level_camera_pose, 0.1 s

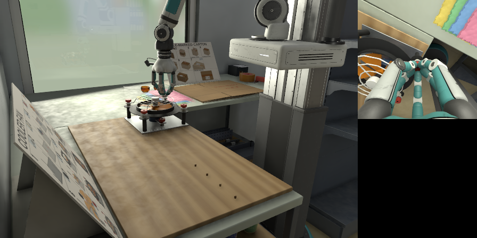R -60 306 1232, 0 100 0, 100 0 1, 13, tips 0 -14 147, 15 -4 147, 8 12 147, -7 12 147, -13 -4 146. Base. Camera 1243, 0 33 94, 100 -1 0
R485577558500600500600500501013t500500500i500500500m500500500r500500500l500500500 B500500500

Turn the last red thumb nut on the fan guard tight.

Rt500500499i499500500r498499500l500499500
